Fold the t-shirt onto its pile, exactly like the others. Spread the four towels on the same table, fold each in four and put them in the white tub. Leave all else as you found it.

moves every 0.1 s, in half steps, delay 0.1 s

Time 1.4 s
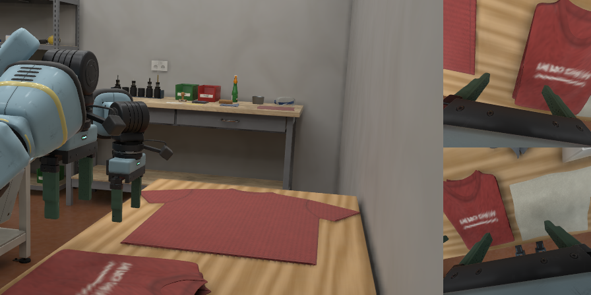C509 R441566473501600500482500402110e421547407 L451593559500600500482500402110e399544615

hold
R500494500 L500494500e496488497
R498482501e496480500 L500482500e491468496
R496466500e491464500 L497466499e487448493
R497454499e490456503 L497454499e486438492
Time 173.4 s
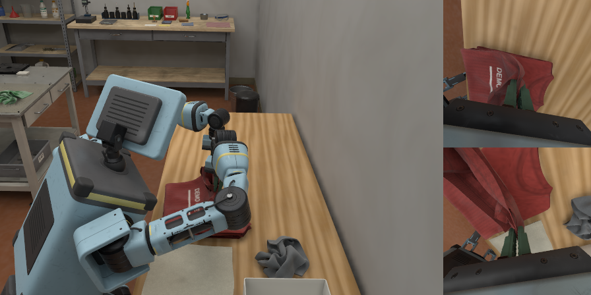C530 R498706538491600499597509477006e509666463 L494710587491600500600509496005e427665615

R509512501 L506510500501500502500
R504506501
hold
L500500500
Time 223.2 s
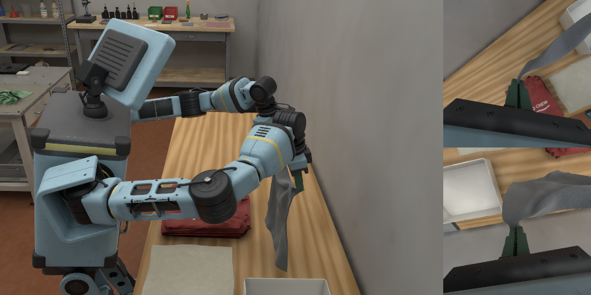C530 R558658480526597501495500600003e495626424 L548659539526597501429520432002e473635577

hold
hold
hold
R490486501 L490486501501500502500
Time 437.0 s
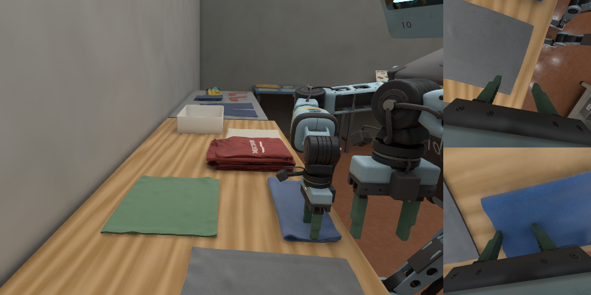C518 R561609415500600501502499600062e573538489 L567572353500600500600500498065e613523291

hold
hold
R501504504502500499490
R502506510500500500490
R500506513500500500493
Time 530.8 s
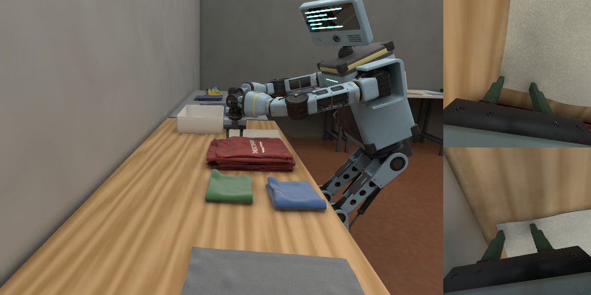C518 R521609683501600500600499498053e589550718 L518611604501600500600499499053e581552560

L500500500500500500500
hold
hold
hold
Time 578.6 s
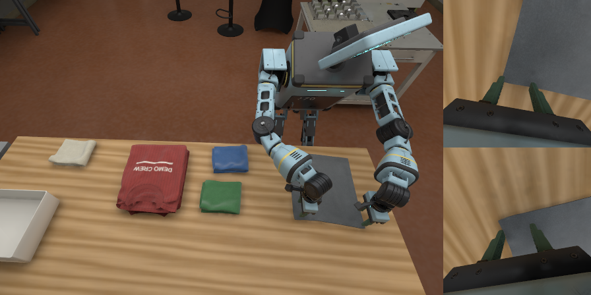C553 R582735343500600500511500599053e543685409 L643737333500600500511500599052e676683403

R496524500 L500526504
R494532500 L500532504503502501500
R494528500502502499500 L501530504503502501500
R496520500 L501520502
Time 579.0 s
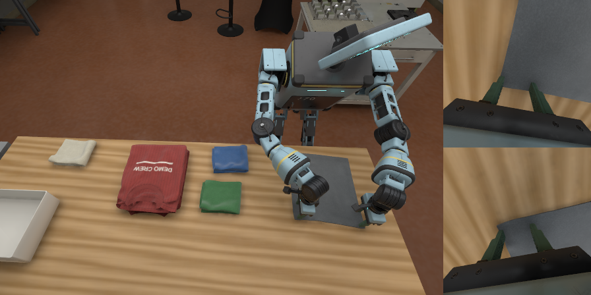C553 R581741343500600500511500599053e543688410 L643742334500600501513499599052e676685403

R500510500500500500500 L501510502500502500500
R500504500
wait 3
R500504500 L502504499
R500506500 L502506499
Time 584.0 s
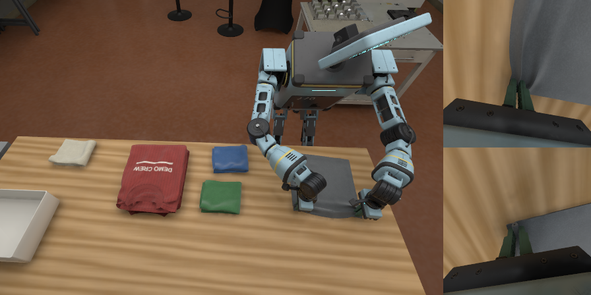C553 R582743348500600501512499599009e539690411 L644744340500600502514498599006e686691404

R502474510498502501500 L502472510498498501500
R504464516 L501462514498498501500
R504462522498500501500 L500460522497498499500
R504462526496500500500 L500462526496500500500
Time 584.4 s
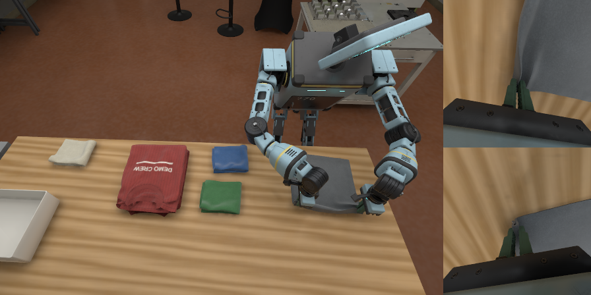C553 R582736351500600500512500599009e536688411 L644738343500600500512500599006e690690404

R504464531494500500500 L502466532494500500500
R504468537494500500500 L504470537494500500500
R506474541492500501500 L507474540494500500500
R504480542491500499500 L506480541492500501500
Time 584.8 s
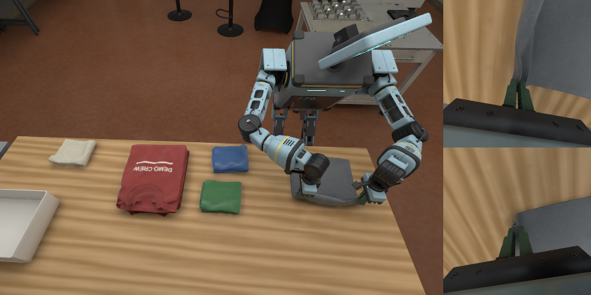C553 R583729358499600495512505599009e529687413 L644730350500600494512506599006e698690405

R504486542489500500500 L506488541489500500500
R504492543486500501500 L504492542485500500500
R505494545483500500500 L504494543483500500500e545506516
R505494545483500500500 L505496545484500502500
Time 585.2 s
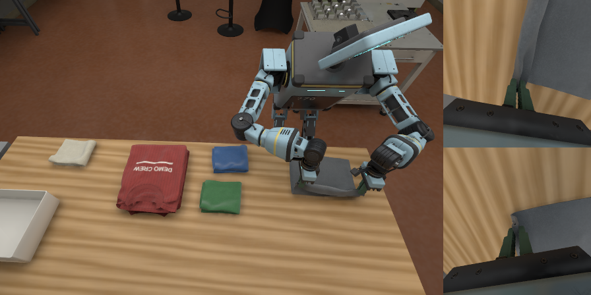C553 R584726368499599484512516598009e522687416 L646727359500599484512516598006e708693408

R504496543483500500500 L507496545484500502500
R504498543483500500500 L506500543483500500500
R505502545483500500500 L504502542481500501500
R505504545482500503500 L504504543481500501500
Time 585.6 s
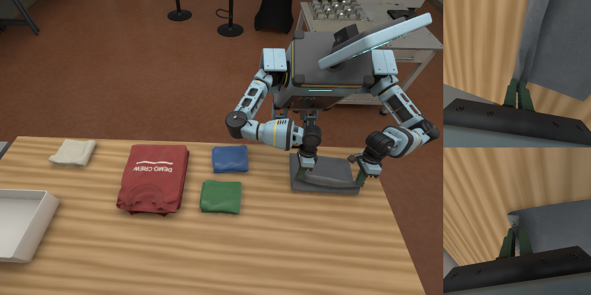C553 R585725377499596470512530595009e516688420 L647727369498595470512530595005e717694412

R504506543481500501500 L506506543481500501500
R504510543481502501500 L506510541481500501500
R504514543481502501500 L504514542481500501500
R504514542482500503500 L506516541481500501500
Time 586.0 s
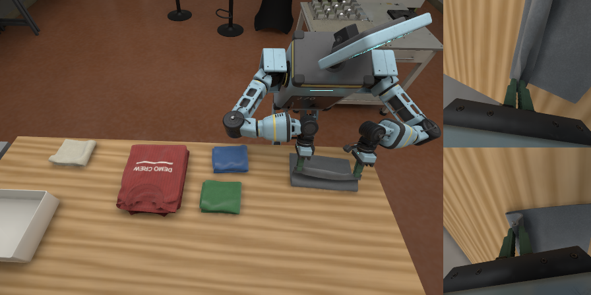C553 R586727387497590456512544589009e513690423 L648728378497590456512544589005e723698416

R503514540486500501500 L504516537485500500500
R505518539487500501500 L504518537487500499500
R505524539489500500500e502506499 L504522537487500501500
R504526537489500500500e505494496 L506528536489500500500
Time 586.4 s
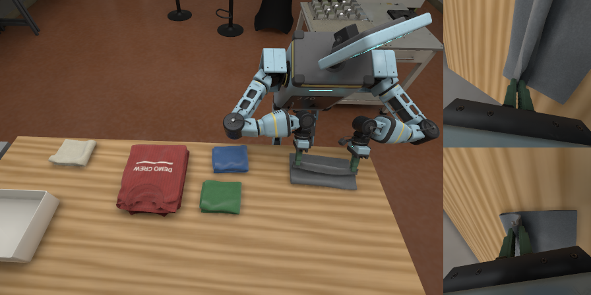C553 R587731396497584446512554584009e513694424 L649732387497584446511554583005e726702419

R503526533490500502500e508490493 L506528530489500500500
R503526529492500501500e510492492 L502526527492500501500
R503524523494500500500e510494492 L502522521494500500500
R501516514496500500500e509496494 L501518514496500500500
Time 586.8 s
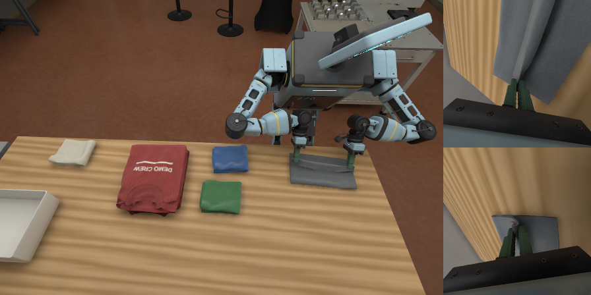C553 R588736403496580440511560579009e514693422 L650738394496580440511560579005e728706423

R500508506e504500499
Re502500499 L501502502
hold
R500500500 L500500500
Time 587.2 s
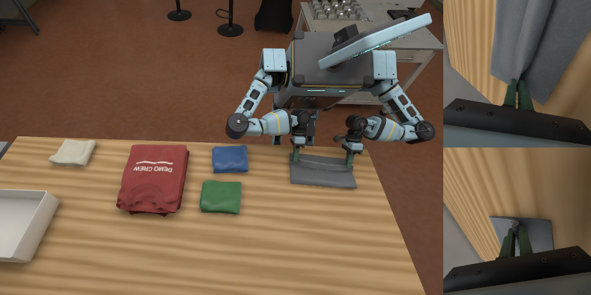C553 R588738405496579439511561579009e515692422 L650739395496579439511561578005e728708424

R500498500500500500540 L499500498498500501540
R499492492500500500540 L498494490498500501540
R497486482500500500540 L499486481500500500540
R496486478500500500530 L497482477500500500535
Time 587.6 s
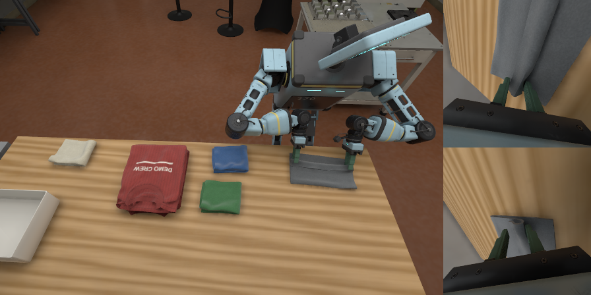C553 R588737403496579439511561578042e515692422 L650738394496579438511562578038e729708423

R496486480 L496484480
R499488486 L498488484
R499492492 L500492489
R500496496
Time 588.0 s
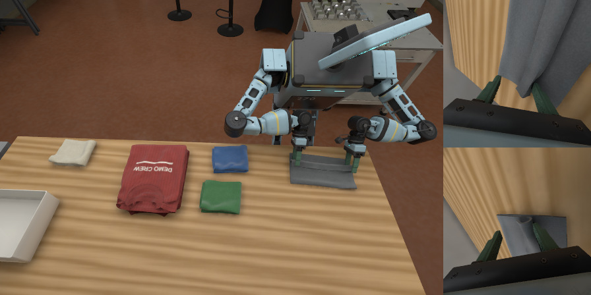C553 R587734400496579439511561579065e513689422 L650735390496579438511561578065e728706422

hold
hold
hold
R504502499507500501500 L496502501508500499500
R506504500515500500500 L493504503516500498500e489490489
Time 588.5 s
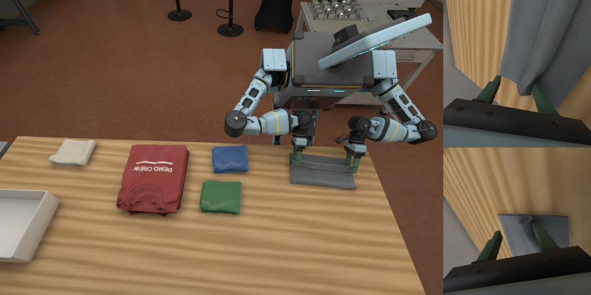C553 R587734399496580440511560579065e513689422 L650735389496579439511561579065e728705422

R511504500521500498500 L490504502523500499500
R513506501527500498500 L488506503528500500500
R515506500532500498500 L486506503532500498500
R517506500534500499500 L483506505533500497500e476482477
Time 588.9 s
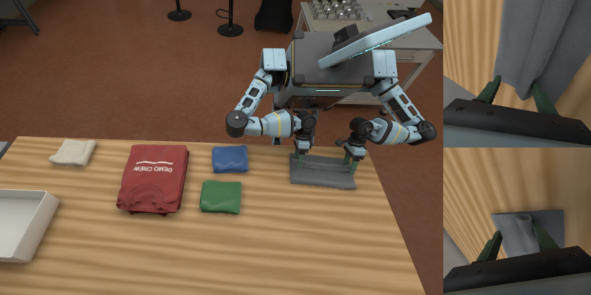C553 R590735399497589455512545589065e514688421 L647736390497589455512545589065e725704419

R520508501534500499500 L480508504534500499500e477472475
R522508502535500497500 L480508504536500499500e474480478
R522508502535500497500 L480508504535500497500e470482480
R520508503533500497500 L478508504533500497500e470478480
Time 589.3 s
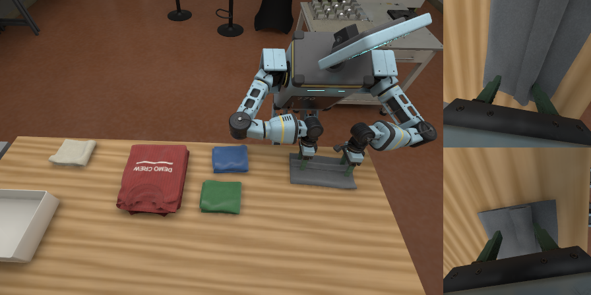C553 R595737399498598481512519597065e518688419 L643738391499598481512519597065e719700414

R517510504532500498500 L483508507532500500500e477488486
R515508505527500498500 L488508507528500500500e479500491
R510506504521500498500 L491506506522500500500e484498493
R506506504514500499500 L495504504515500500500e491492495
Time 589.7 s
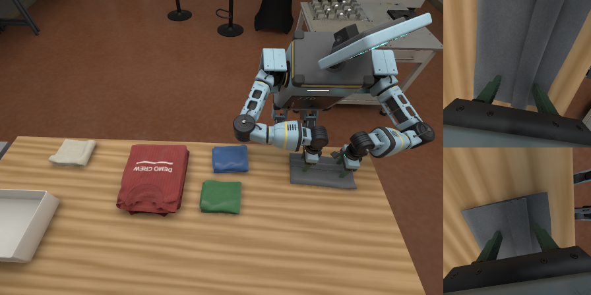C553 R598738400500600503512497599065e523690417 L639740392500600504513496599065e713697411

R503504503508500499500 L497502503508500499500
L498502501
hold
hold
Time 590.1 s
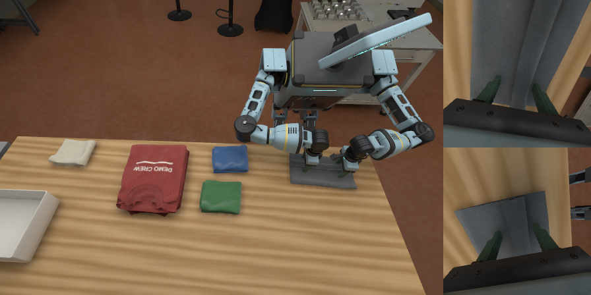C553 R599739401501600509512491599065e524691416 L639740393501600509512491599065e712696410

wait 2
R499500507 L503500507
R500500517501500502500 L505502517
R501502525503500501500 L506502526
R502502532 L507502529
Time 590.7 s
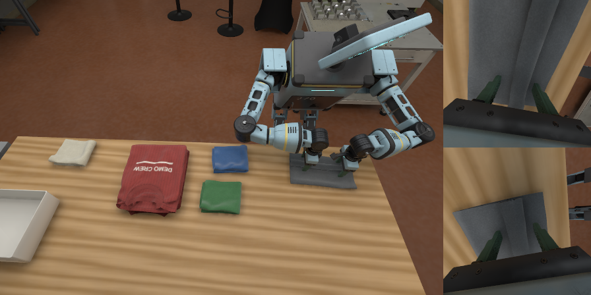C553 R599739402500600509512491599065e524691416 L639740395501600509512491599065e713697411

R499500535502500499500 L507500534503500501500
R500500537 L509500538
R499500539503500501500 L510500541e519490505
R499500541 L510500541502500499500e520476501
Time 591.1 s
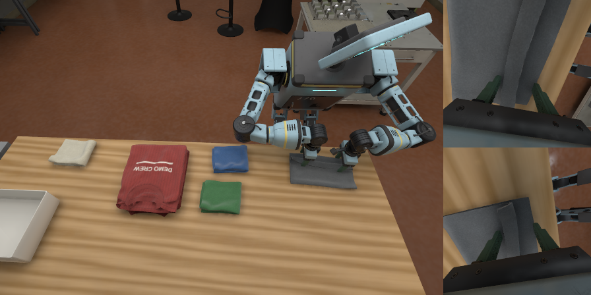C553 R599739410500600510512490599065e523692417 L641741402500600510512490599065e716698412

R499500541502500499500 L511500539e519484503
R498498538504500499500 L510498537503500501500
R499494530502500499500 L508494531
R500488522498500501500e497488497 L506490521500500500500
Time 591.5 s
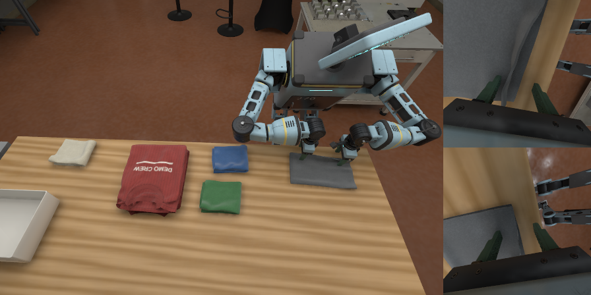C553 R599739419501599512512488599065e522693418 L643740411500599511512489599065e720695413

R499478513 L503480514497500499500
R499470509498500501500 L504470509
R500472504 L502472506497500499500
R499478503498500501500 L501478502
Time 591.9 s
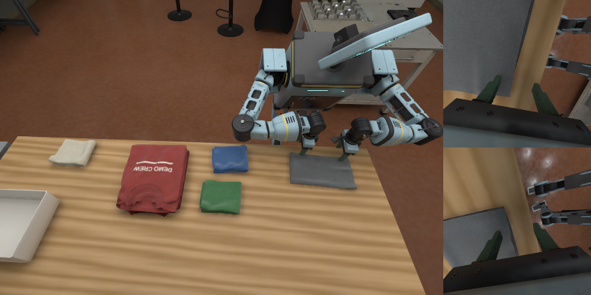C553 R599735422500600510512490599065e522690417 L645736414500600510512490599065e721693413

R500488500 L500488500
hold
hold
hold
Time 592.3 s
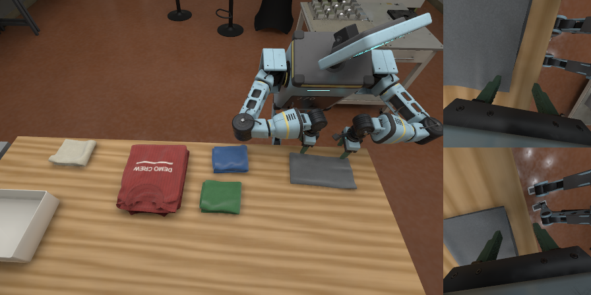C553 R598732423500600509512491599065e522688417 L645733414501600509512491599065e721692413

R506494493497494499495 L506492500498500501500e512486502
R513486488497486499500 L514484499e519472503
R519480484497478499500 L523478497498500501500e526464507
R523480478497474499500 L528474495498500501500e530468512
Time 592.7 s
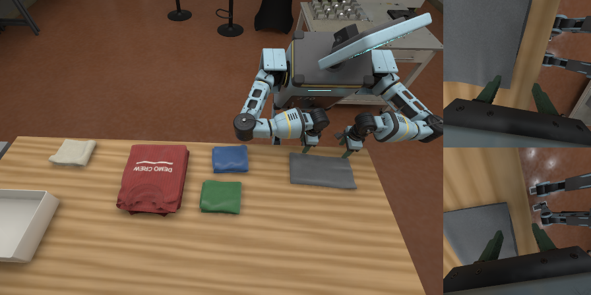C553 R600730421500600508505492600060e524687416 L647731414500600508512492599065e723689413

R529478475497470499500 L532472494496500501500
R530478473497468499500 L535470495496500500500
R531480475495468498500 L536470494496498500500
R531484475495468498500 L538472493
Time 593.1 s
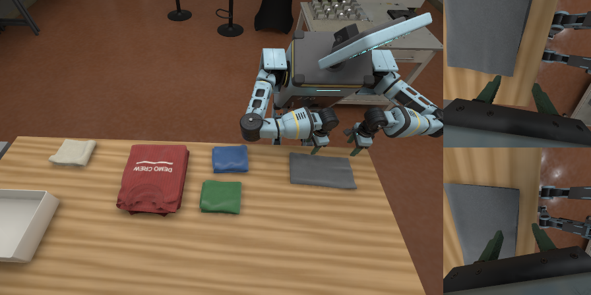C553 R607725415499600506482494598060e530684413 L654724413500600505512496599065e729683416

R531486475497468497500 L538474493497500499500
R533488474497470497500e526474490 L538476493496500500500
R533492474495470498500e530462490 L538476491
R533494476496468500500e527474491 L538478493496500500500
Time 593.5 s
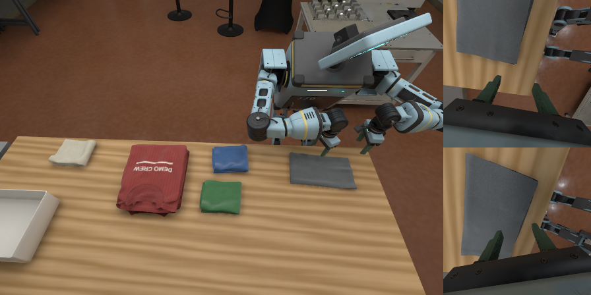C553 R614722410500600502458498591060e537680410 L663719411500600502511498599065e737680421

R532496477497468499500 L540482493
R532498478497468497500 L540484493
R534500478497468497500 L540484493498498501500
R534502478499468498500 L540484493
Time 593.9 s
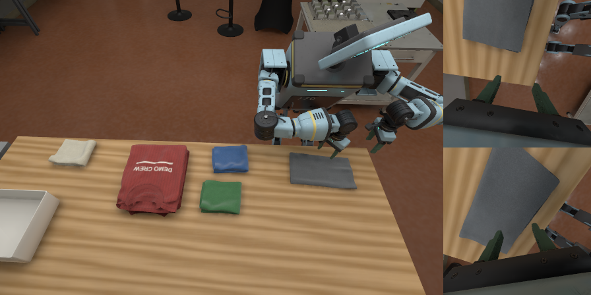C553 R621721405501600500437500578060e543676408 L672714409500600500511500599065e744677427

R534506478500468500500 L542486492500498500500
R535510480500468500500 L542488492
R535512480500468500500 L544488491500498500500
R535514480498468501500 L544488491
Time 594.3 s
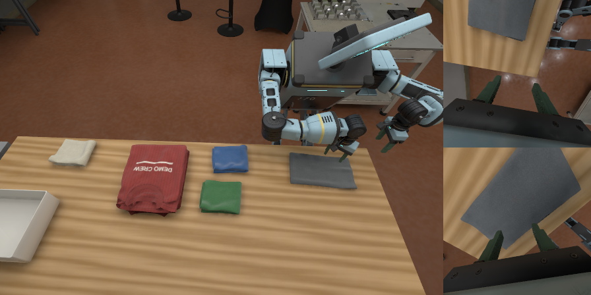C553 R629723400500600501420500559060e551677407 L681711408499600500510500600065e750676435

R535516480497468499500 L546488490500496500500
R535518480499468498500 L546490490e520490533
R535520480500468500500 L544492491e520492533
R536524481500468500500 L543492489499498498500e516492528
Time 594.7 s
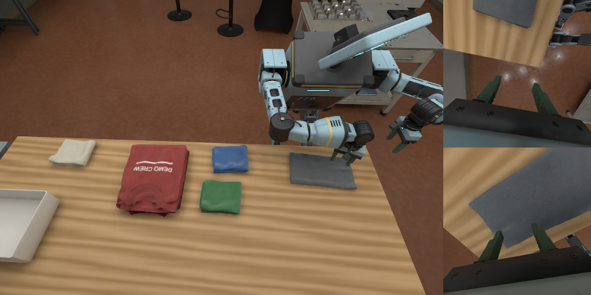C553 R636727395500600500407500538060e559678407 L691709405499600500508500600065e756675442

R535524484499470498500 L543494489
R531522486499474498500 L539496491500498500500
R523518488500480500500 L530498494
R516514491498486501500 L520498496
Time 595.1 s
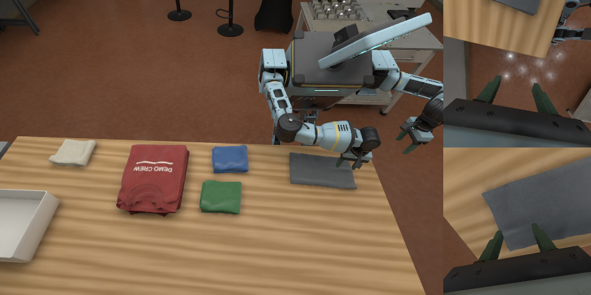C553 R644732391500600501401500517060e567680408 L700708403499600500506500600065e759674449

R509508494 L512500497
L504500499
hold
hold
R500508500
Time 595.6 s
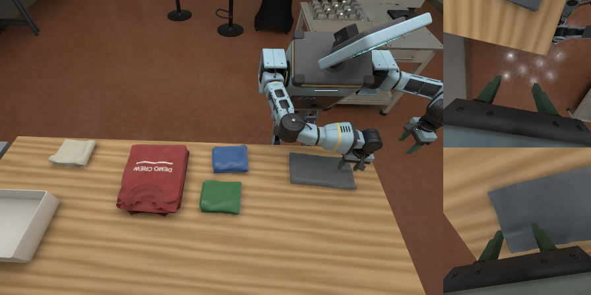C553 R645733390500600500401500512060e570680408 L702707403499600500506500600065e760674451

R502518499
R504530499501500502500
R504536499
R502530499
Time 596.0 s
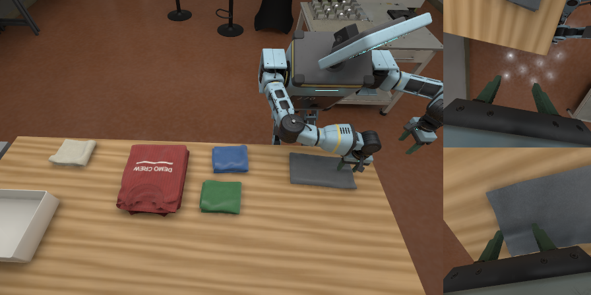C553 R646737390500600500401500512060e571682408 L702707403500600500506500600065e760674450

R502520499
hold
hold
hold
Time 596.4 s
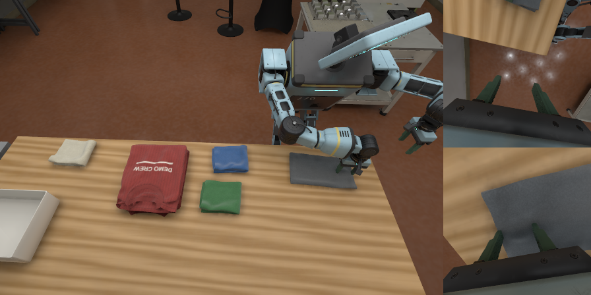C553 R646742390499600500401499512060e572685409 L702707403500600500506500600065e760674450

R500502500
R500504500
R500506500
hold
hold
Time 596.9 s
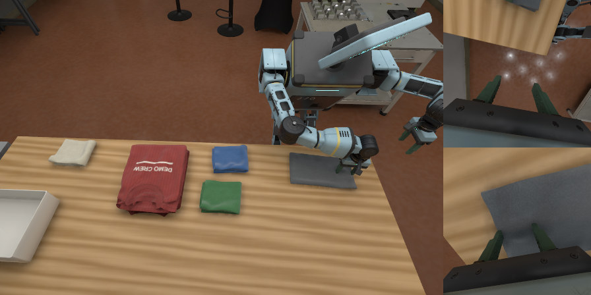C553 R646742390499600500401499512060e572685409 L702707403500600500506500600065e760674450

hold
R496504500501500502490
R490506502501500502490
R489504500500500500490
R492504501
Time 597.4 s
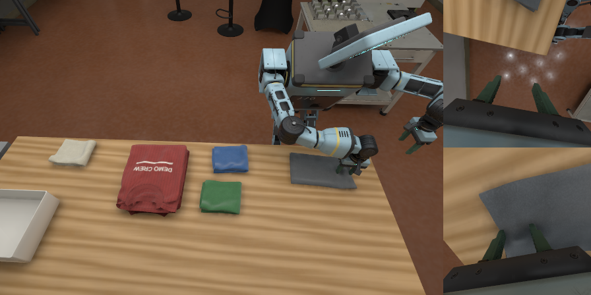C553 R645742390499600500401499512049e571685409 L702708403499600500506500600065e760674450

hold
hold
hold
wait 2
R496506500501500502490
